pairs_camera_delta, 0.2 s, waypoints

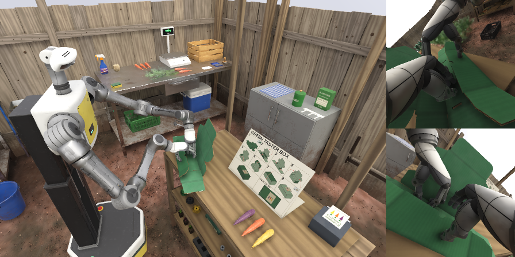R -36 171 1331, 36 72 59, 91 -40 -6, 71, tips 10 1 134, 25 88 135, 6 88 135, -12 88 131. L -28 150 1414, 3 88 48, -18 -47 87, 12, tips 16 -37 134, 24 -65 135, 7 -65 135, -12 -66 131. Base. Camera 1822, 0 -82 -57

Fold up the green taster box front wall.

R: position x=+6 y=+12 z=+6 rotation rx=+0.2 ry=+1.5 rz=-1.7 grip=-18 thumb thumb_x=+5 thumb_y=+29 thumb_z=-1 index index_x=+0 index_y=+0 index_z=+0 middle middle_x=+0 middle_y=+1 middle_z=+0 ring ring_x=+0 ring_y=+0 ring_z=+0 | L: position x=-2 y=+10 z=+5 rotation rx=-0.6 ry=-0.3 rz=+0.4 grip=+7 thumb thumb_x=-1 thumb_y=+7 thumb_z=+2 index index_x=+0 index_y=+0 index_z=+0 middle middle_x=+0 middle_y=+1 middle_z=-1 ring ring_x=+0 ring_y=+0 ring_z=+0 | base forward=+1 left=+0 turn_left=+0.0
